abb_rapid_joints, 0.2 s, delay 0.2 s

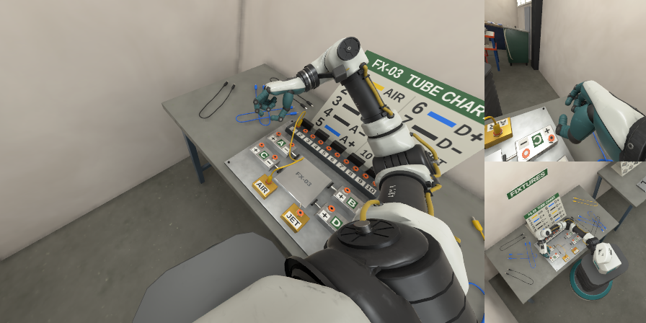R joints 34 68 106 125 -85 -21, 435 -293 153, -23 47 -86, 56 78 28, 11, tips 18 28 107, 18 65 108, 6 43 74, -9 40 66, -21 40 59. Torso joints 208. Base. Head -27 48. Camera 142 -41 487, 46 -30 -84, -45 -89 7
MoveAbsJ [33.8,67.6,106.1,125.0,-84.8,-20.5], vmax, fine, tool0;
g_MoveTo 10.8;
Set_thumb [18.0,28.4,106.6];
Set_index [17.8,65.5,108.2];
Set_middle [6.1,43.0,74.4];
Set_ring [-9.5,40.2,65.6];
Set_little [-21.4,39.6,59.1];
Set_torso [207.6];
Set_base [0.0,0.0,0.0];
Set_head [-26.9,48.0];

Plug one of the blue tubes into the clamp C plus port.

MoveAbsJ [35.5,66.0,104.8,121.1,-83.4,-22.9], vmax, fine, tool0;
g_MoveTo 11.2;
Set_thumb [18.0,27.5,106.5];
Set_index [17.8,65.3,108.2];
Set_middle [6.0,43.1,74.6];
Set_ring [-9.5,40.4,65.6];
Set_little [-21.3,39.6,59.2];
Set_base [-0.2,-0.2,0.0];
